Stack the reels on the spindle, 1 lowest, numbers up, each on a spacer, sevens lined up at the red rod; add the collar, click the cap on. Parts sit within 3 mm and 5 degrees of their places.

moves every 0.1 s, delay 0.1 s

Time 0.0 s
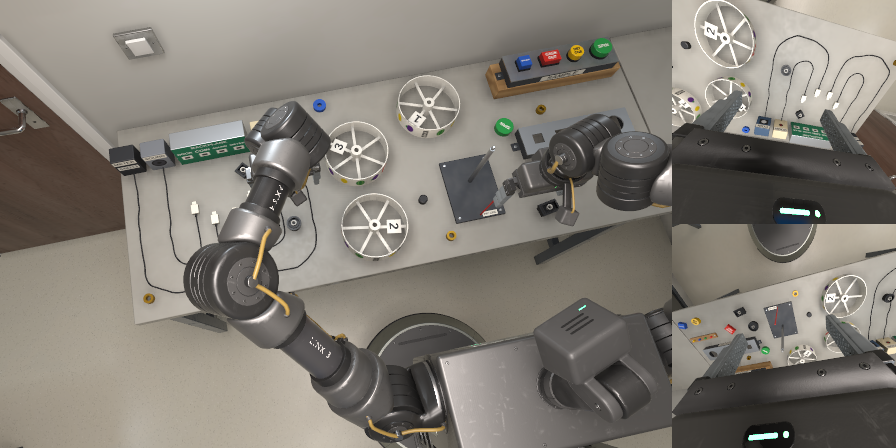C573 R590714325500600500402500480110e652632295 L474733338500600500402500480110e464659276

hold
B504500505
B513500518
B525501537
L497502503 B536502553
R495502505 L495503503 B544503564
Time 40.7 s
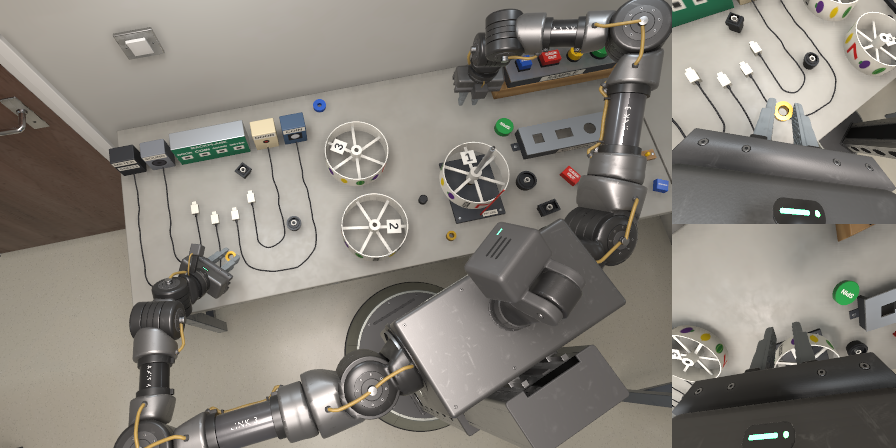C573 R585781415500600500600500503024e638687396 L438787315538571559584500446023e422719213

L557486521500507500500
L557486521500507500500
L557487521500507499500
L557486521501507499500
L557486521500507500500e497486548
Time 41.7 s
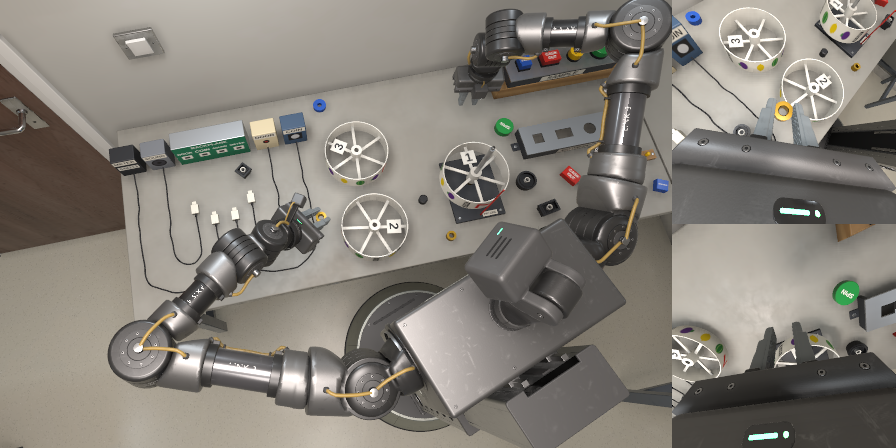C573 R585781415500600500600500503024e638687397 L494773336551571549569500428023e419708253

L557486521500507499500e521484562
L557486521501507499500
L557486521501507500500
L557486521500507500500
L556486521500507500500e537483553
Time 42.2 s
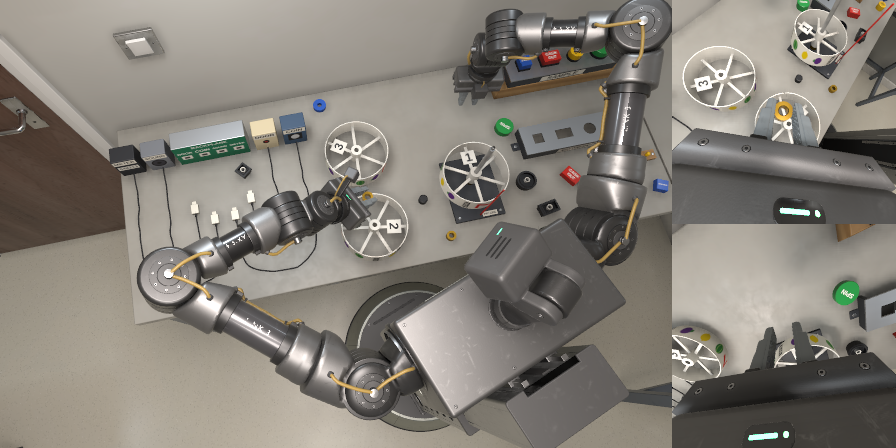C573 R585781415500600500600500503024e638688396 L522767347556571542560500420023e429701283

L557486521500507500500e540483550
L557486521501507500500e543485546
L557486520500507500500e544488542
L557486521500506499500e545489538
L557485521500506499500
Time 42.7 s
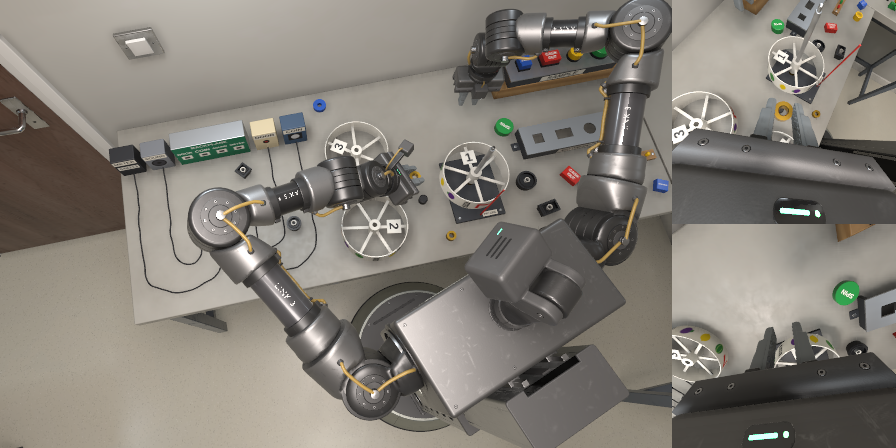C573 R585781415500600500600500503024e638688396 L549760357561571535550500413023e449693307

L556486521501507500500
L556486520501507500500
L554487520501506500500
L550488518500506500500
L538490514500505500500
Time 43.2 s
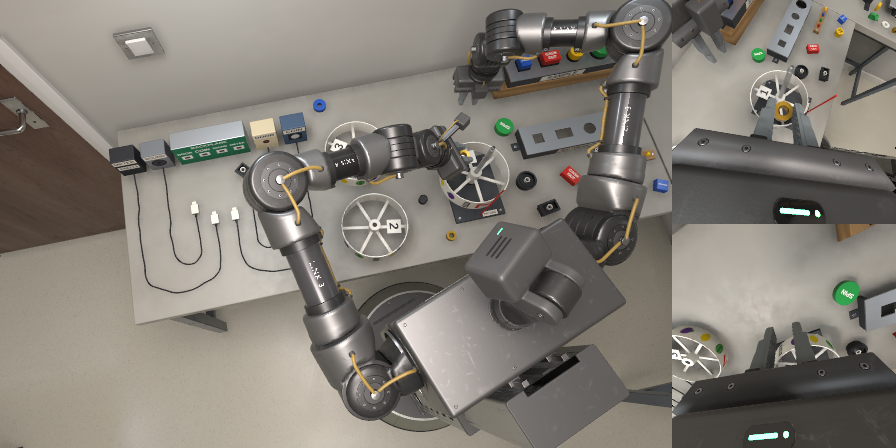C573 R585781415500600500600500503024e638687396 L577754367564571528540500408023e473690322

L525493509
L512496504501501499500
Le504497500
hold
hold
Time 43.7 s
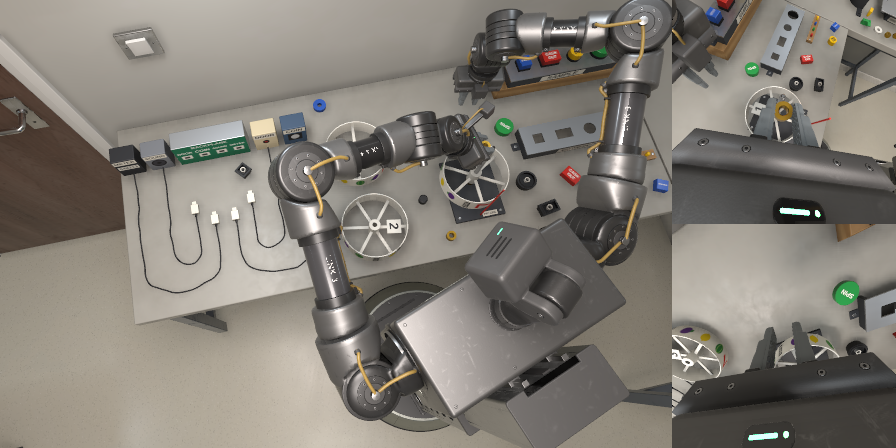C573 R585781415500600500600500503024e639688396 L586752370566571526537500407023e484689327

hold
hold
hold
L499500500
hold
hold
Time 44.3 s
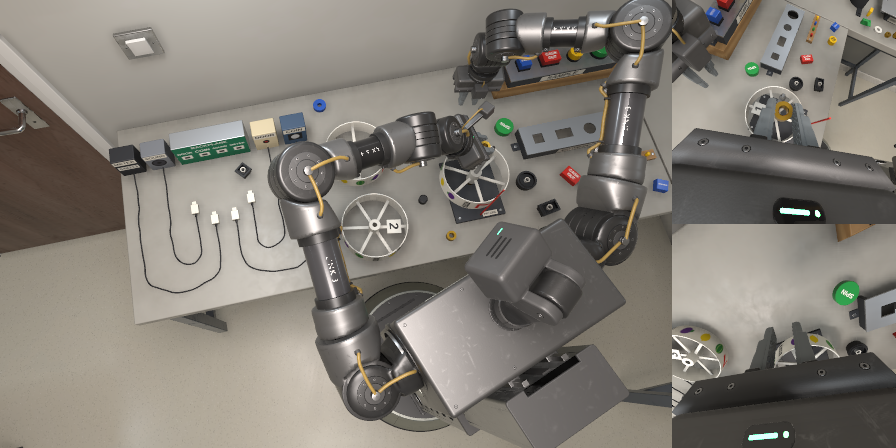C573 R585781415500600500600500503024e639688396 L586752370566571526537500407023e484688326

hold
L507502503
L515504506
L520507507
L520508508
L514510505
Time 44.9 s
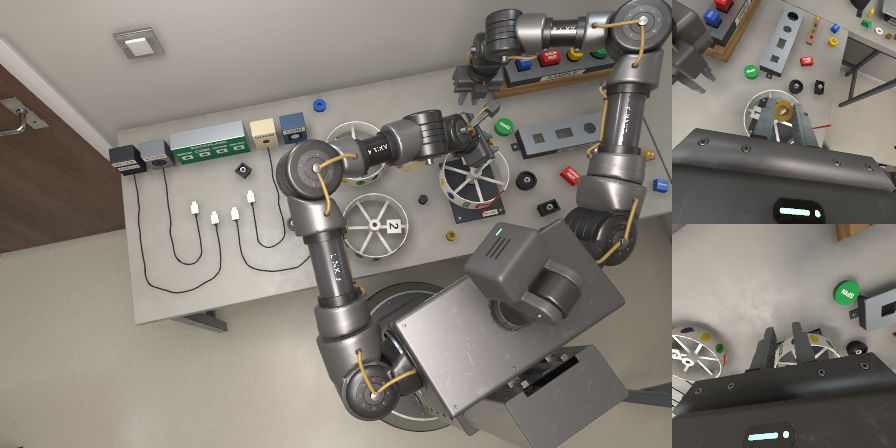C573 R585781415500600500600500503024e639688396 L590753372566571526536500407023e489690328

L507510502
L501510500
L499510500
L499510500
L500510500
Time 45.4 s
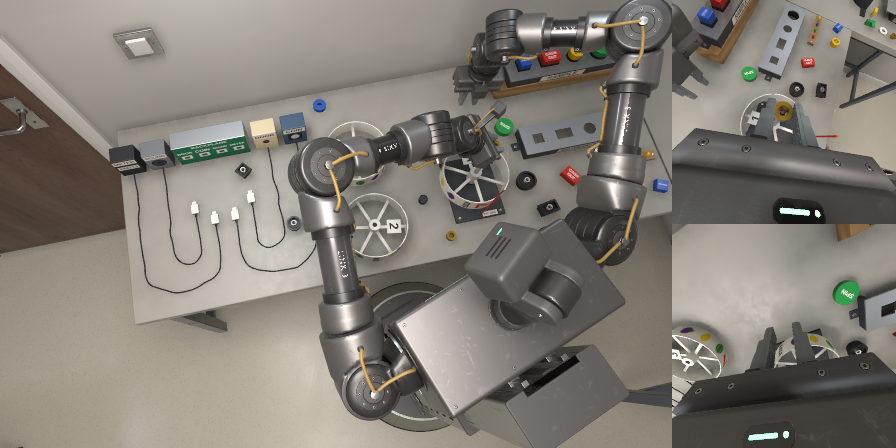C573 R585781415500600500600500503024e639688396 L594758374566571526537500407023e492693330

hold
hold
hold
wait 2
L500509499
L500519499
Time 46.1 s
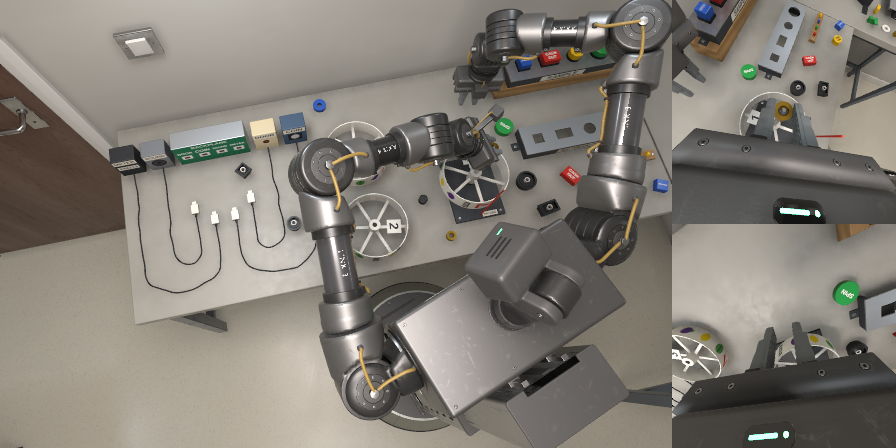C573 R585781415500600500600500503024e639688396 L594761374566571526537500407023e492695331

L500533499
L500540500
L500545500
L500544500
L499541499
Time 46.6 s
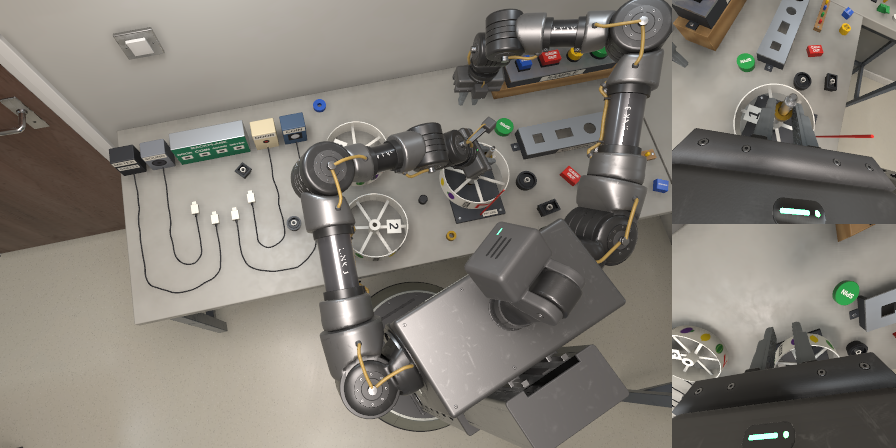C573 R585781415500600500600500503024e639688396 L594776374566571526537500407023e493706333

L499536499e504523503
L500529499
L500522500
L500514500
L499509500
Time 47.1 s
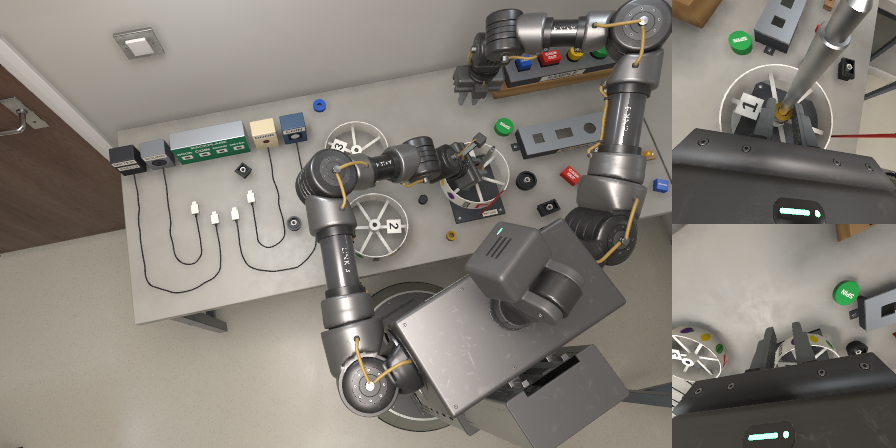C573 R585781415500600500600500503024e639688396 L594792373566571526537500407023e494718335

L500504499
L500501499500500500516
hold
hold
L500500500
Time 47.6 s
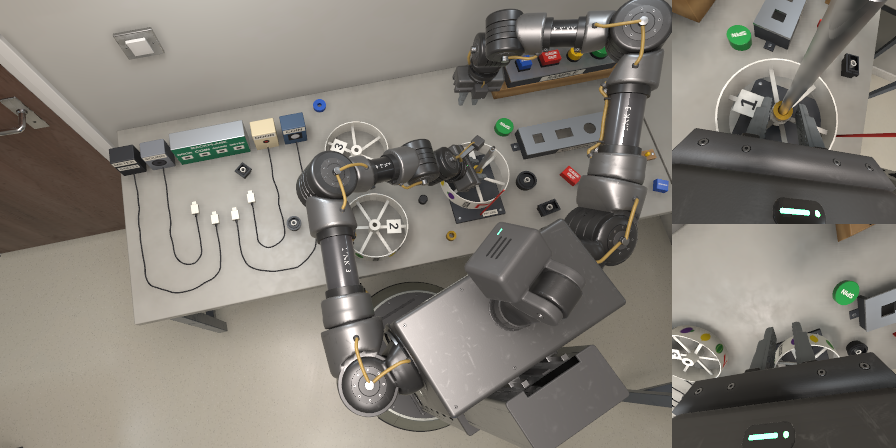C573 R585781415500600500600500503024e639688396 L594795373566571526537500407039e494720335

hold
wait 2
L492494497
L483488494
L467482494
R498500498 L454480495
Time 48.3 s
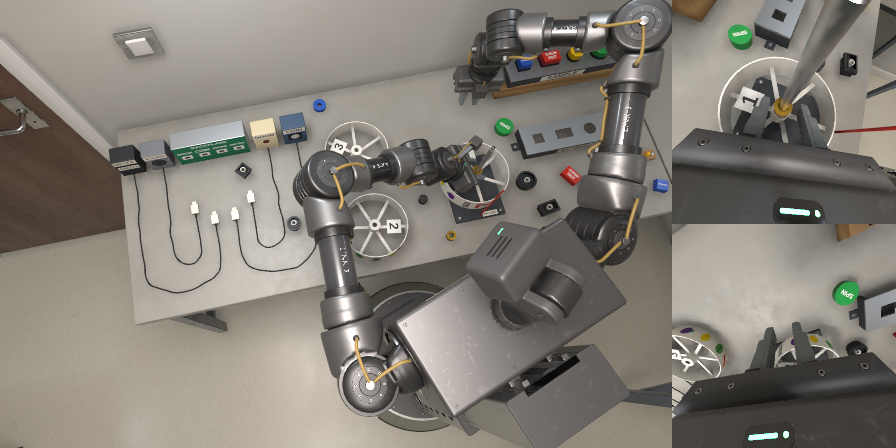C573 R585781416500600500600500503024e639688396 L591793372566571526537500407039e491718334

R494502491500498500500 L444482500
R488504481500496500500 L442486505
R479507467500493500500 L443490510
R472510456500490500500 L442492512
R468512450500489500500 L443493512
